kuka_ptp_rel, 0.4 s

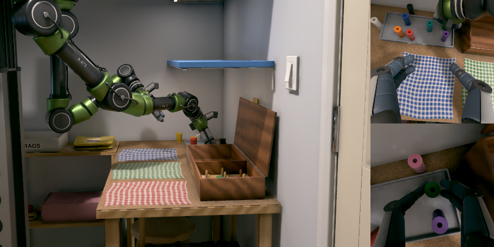R joints -36 40 50 16 -43 117, 696 196 43, 49 -7 -87, -15 -99 0, 29, tips 0 -22 145, 12 23 146, -12 23 146. L joints 21 -10 136 52 -101 77, 473 251 162, 61 0 -79, 0 -100 0, 70, tips 0 44 145, 12 -43 146, -12 -43 146. Torso joints 578. Base. Camera 406 -1711 410, 9 99 -14, 100 -9 -1

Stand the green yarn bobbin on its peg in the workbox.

R: GRIP(9.1)
R: SET_thumb({thumb_x 0.0, thumb_y 1.8, thumb_z 0.1})
R: SET_index({index_x 0.0, index_y -3.9, index_z 0.0})
R: SET_middle({middle_x 0.0, middle_y -1.1, middle_z 0.1})
L: GRIP(70.5)
